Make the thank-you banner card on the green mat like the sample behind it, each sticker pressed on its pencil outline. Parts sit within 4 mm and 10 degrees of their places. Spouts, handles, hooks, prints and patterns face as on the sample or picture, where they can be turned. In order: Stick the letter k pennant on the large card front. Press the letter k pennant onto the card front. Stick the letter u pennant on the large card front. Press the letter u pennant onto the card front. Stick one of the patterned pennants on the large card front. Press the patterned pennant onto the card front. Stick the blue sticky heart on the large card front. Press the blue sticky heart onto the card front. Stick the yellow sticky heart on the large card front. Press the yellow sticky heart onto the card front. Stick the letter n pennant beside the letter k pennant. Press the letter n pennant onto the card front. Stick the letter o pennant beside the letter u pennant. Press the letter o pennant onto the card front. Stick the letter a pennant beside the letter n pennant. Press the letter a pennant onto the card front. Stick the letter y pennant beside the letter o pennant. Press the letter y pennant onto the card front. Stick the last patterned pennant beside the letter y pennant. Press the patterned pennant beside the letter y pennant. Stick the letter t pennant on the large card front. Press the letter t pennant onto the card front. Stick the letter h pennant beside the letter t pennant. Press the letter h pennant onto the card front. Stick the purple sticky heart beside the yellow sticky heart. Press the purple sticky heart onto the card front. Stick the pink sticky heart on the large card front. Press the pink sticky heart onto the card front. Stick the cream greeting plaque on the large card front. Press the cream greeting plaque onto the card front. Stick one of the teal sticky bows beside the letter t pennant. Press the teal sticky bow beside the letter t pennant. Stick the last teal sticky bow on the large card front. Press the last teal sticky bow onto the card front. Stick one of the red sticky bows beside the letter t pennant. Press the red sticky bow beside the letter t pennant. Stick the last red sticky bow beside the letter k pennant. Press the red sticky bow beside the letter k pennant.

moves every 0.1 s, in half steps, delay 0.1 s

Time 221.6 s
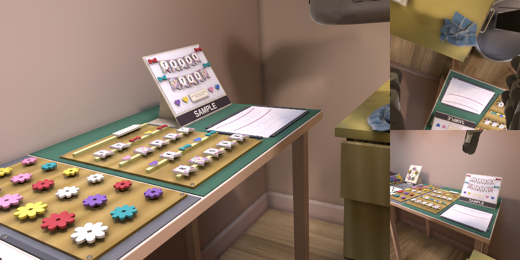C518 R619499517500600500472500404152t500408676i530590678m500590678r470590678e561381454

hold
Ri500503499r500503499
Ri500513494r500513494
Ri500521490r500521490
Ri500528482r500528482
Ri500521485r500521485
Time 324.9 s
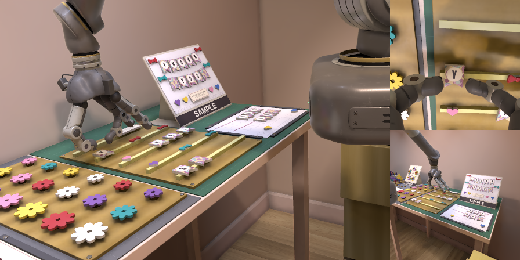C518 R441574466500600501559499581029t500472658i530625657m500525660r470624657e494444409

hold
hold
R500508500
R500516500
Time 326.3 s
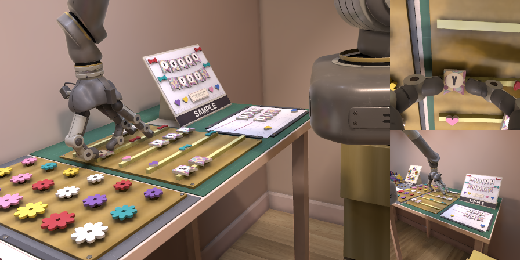C518 R441578466500600501559500581027t500473658i530624658m500523660r470624658e493446410

Rt500503499i500498502m500496498r500497503
Rt500499500i500500499m500499500r500500499
Rt500501500i500502498m500497500r500499501
Rt500502499i500498502m500495498r500494504
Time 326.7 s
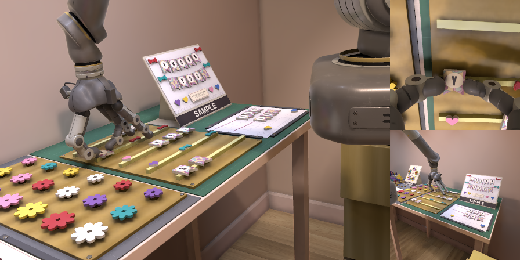C518 R441578466500600501559500581023t500475657i530621660m500521659r470622659e493446410

R500500500500502500500t500502499i500495504m500496499r500492506
R500500500500508500500t500503499i500494504m500495498r500492506
R500500500502512498500t500504499i500493505r500492506
R500498498504512496500i500492506m500494498r500492505
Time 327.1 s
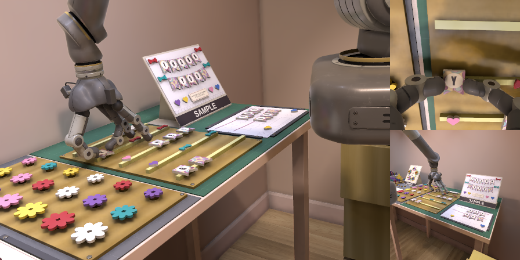C518 R441578466500600501562499578023t500475658i530615665m500521659r470615664e493446410

R500498498504510496500i500492505r500492505
Ri500492505r500492505
Ri500497502m500496499r500492505
R500500502i500497501m500498499
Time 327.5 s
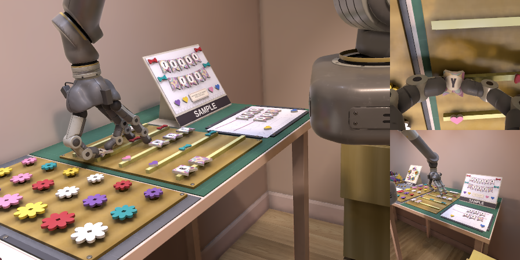C518 R441578466502600503566496575019t500476658i530605671m500518659r470606670e492448407

Rt500502499i500500499m500499500r500499501
R500496500t500501500i500504497r500505497
R500490500i500508495m500499500r500510494
R506478501i500509494m500499500r500511493
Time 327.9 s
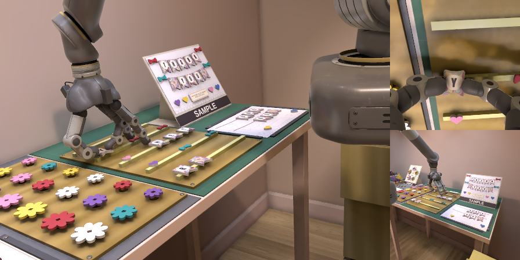C518 R441577466502600503566496575019t500476658i530607670m500519660r470605671e492448407

R515466507i500508495r500510493
R534458517i500507495m500499500r500508494
R561460529t500501499i500506496r500506495
R583470537i500504497m500499499r500505496
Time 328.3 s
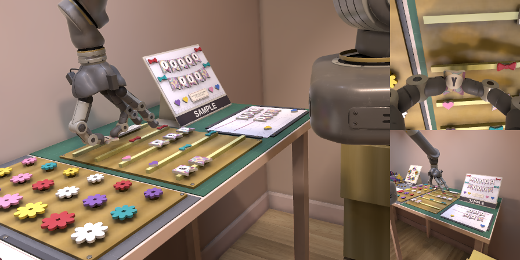C518 R446570469502600503566496575020t500476658i530616664m500519661r470616664e496443407

R592480542i500503497r500504497
R594490544502500498500i500503497
R594496544i500503497r500502499
R596498544e524478524
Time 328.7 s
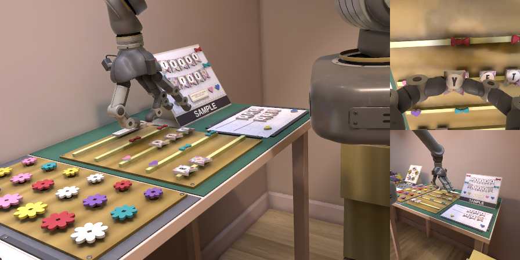C518 R464566477502600503566496575021t500476658i530618663m500520660r470621660e504433412

R596500546502500498500e524482526
R594500544502498498500e527482532
R596500544502498496500r500501499
R596500546
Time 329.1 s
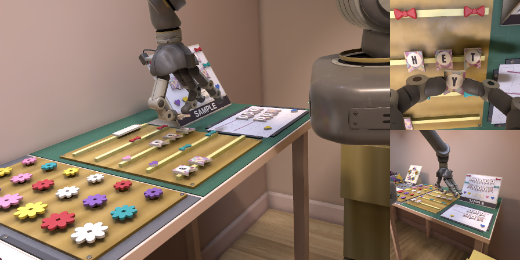C518 R488566488503600504565495575021t500476658i530618662m500520660r470622660e511428418

R594500544502500498500
R594500544504500498500
R596504544
R594510544502500498500
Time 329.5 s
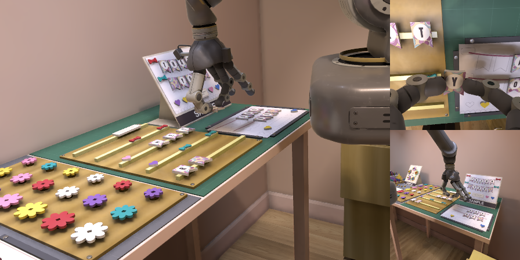C518 R510566498504600506565493576021t500476658i530619662m500520660r470623659e517425427

R594516544
R586526539502498498500
R569540532
R544542520502500498500
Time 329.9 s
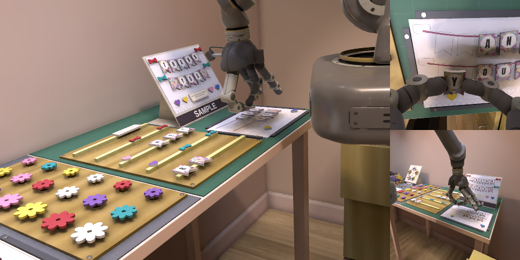C518 R529571507505600507564492576021t500476658i530619662m500520660r470623659e522425439

R521534510
R506520501
R502508500
hold
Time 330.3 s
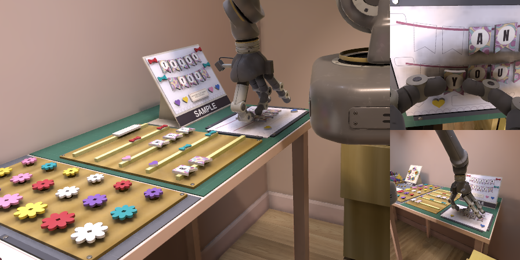C518 R534578509506600507564491576021t500476658i530619662m500520660r470623659e522429447

hold
hold
R498506500
R498512500
R500512500
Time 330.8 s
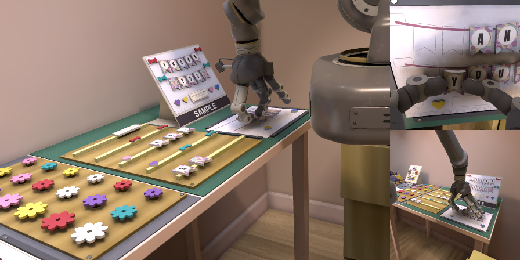C518 R534579509506600507564491576021t500476658i530619662m500520660r470623659e522429447

R500510500
R500508500
R500506500
hold
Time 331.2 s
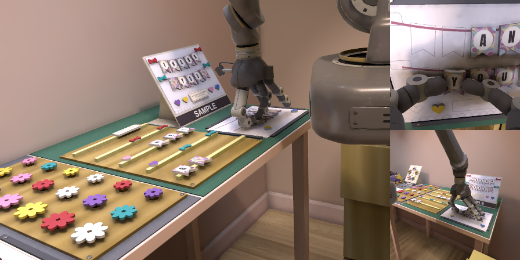C518 R534581509506600507564491576021t500476658i530619662m500520660r470623659e521430449

Rt500501500i500504497m500499499
R500500500t500500501i500501499m500499500
Rt500499500i500499500m500501500
Rt500498500i500499501m500502500
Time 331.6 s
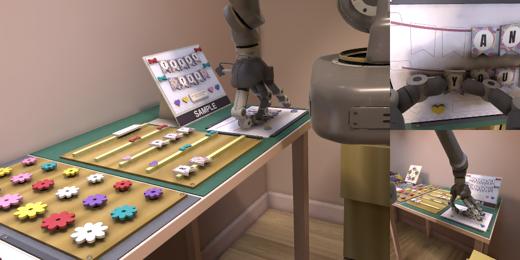C518 R534581509506600508564491576022t500476658i530620661m500520661r470623659e521431449

Rt500496500m500504500
Rm500505500
hold
Rm500503500
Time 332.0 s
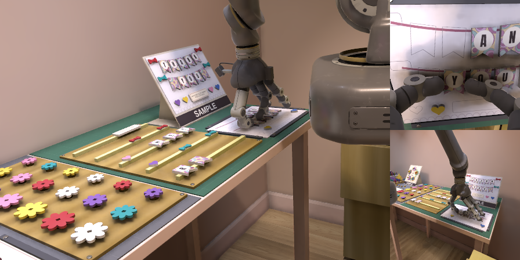C518 R534581509506600508564491576028t500473658i530620662m500524660r470623659e521431449

hold
hold
Ri500501500
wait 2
R500492500
R502484502
R511486511504500498500i500504497r500501499
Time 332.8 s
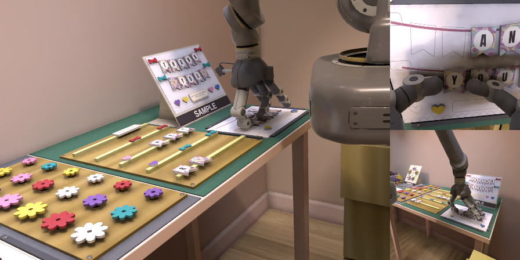C518 R534580509506600507564491576031t500472658i530618663m500526660r470623659e522430449

R520492520506500495500i500505496
R520500522504500496500i500505495m500499500r500502499
R518506519
R511512511i500503497
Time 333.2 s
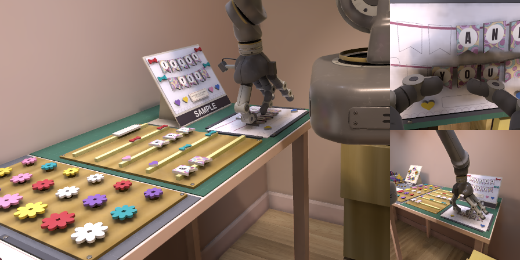C518 R537579513508599510564487576031t500472658i530622659m500526660r470624658e522430449

R504514504
R500512500i500505496
R500514500t500500501i500505496r500501499
hold
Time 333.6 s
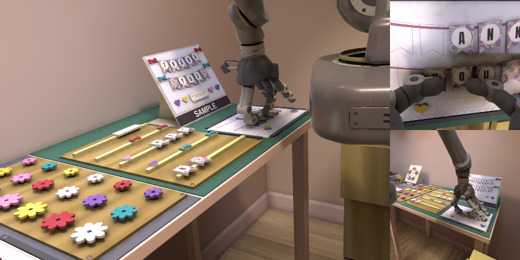C518 R538580514508599510564487576029t500473656i530621660m500525660r470624658e522431451

Rt500499503
Rr500502498
Rt500498504
hold
R502500502t500497505
R502486500t500497504m500499500r500502498
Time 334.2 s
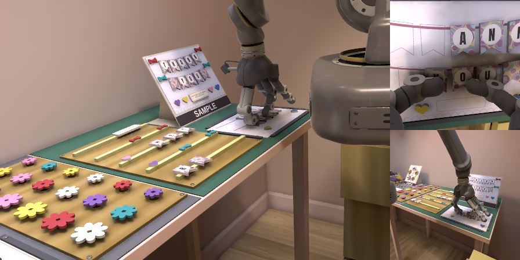C518 R538581514507599510564488576029t500474656i530623658m500525660r470623659e522431452

R495466490t500499502r500503497
R486448477
R470446450t500501499
R456456428498500500500
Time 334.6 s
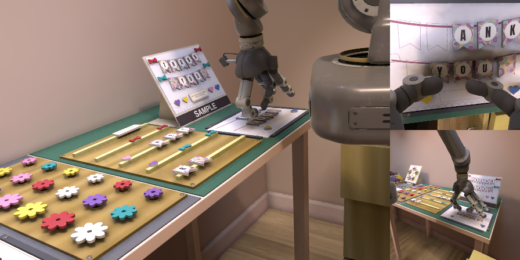C518 R537573512508599510564487576030t500471659i530623658m500525660r470622659e523427444

R448472412t500501499m500501500
R446484408496498502500t500501499
R446492408496496502500
R446496408494496503500
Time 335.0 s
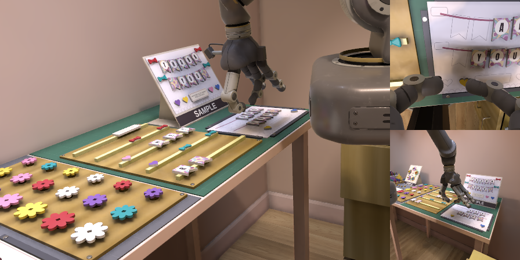C518 R526566494507599509564489576030t500472658i530623658m500525660r470622659e525420427

R446500406494496503500
R446502406494496505500
R446502408492498505500
R444502408492498505500
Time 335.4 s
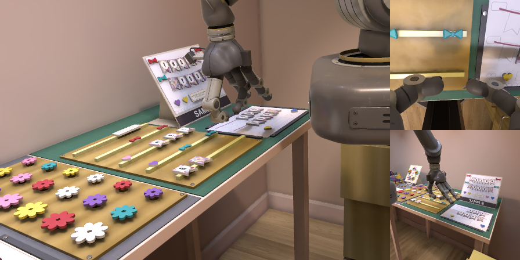C518 R514566473504600507561492578030t500473658i530623658m500525660r470622659e528417414

R444506408494496505500
R446510410494496505500
R453518420
R462524435496498502500
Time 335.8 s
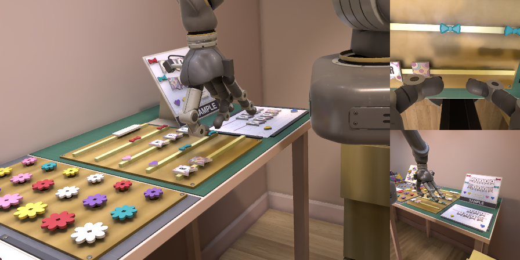C518 R502567453501600503560497580030t500473658i530623658m500525660r470622659e530416405

R474526458496498502500
R488524481496498502500
hold
R500504500
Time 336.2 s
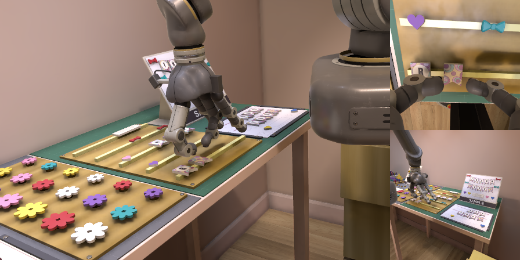C518 R496573443500600501559499581030t500473658i530623658m500525660r470622659e525418402

hold
hold
R500508500
R500516500
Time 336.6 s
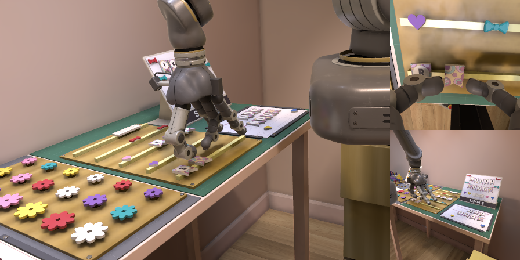C518 R496574442500600500559500581030t500473658i530623658m500525660r470622659e525419403

R500518500
R500518500
R500512500
R500506500
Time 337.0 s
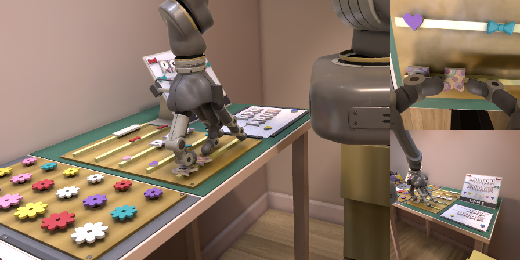C518 R496577442500600500559500581030t500473658i530623658m500525660r470622659e521421404

R500502500
hold
hold
Rt500504501m500496500r500502498
Rt500501500i500501499m500497499
